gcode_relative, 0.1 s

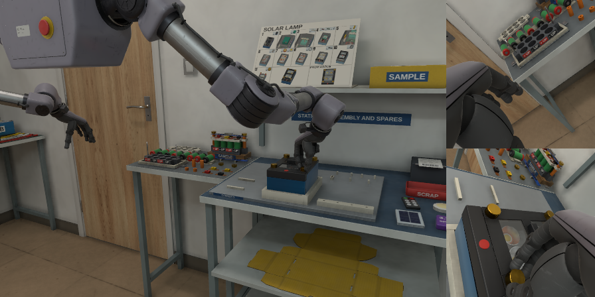R 459 -489 128, 0 0 -100, 70 72 0, 13, tips 14 32 124, 22 61 125, 5 60 126, -12 41 57, -27 39 53. L 275 360 178, 0 0 -100, -100 0 0, 96, tips 15 12 123, 26 -105 124, 5 -106 125, -16 -106 122, -40 -102 103. Base. Camera -596 -771 451, 85 47 -23, 48 -88 -3

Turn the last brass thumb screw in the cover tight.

T1 G91 G1 X0.1 Y0.3 Z-0.5 A0.0 B0.0 C-4.5 S0.0
T1 M100 (thumb) -0.1 2.0 -0.7
T1 M100 (index) 0.0 -1.0 -0.5
T1 M100 (little) -0.2 0.7 -1.1
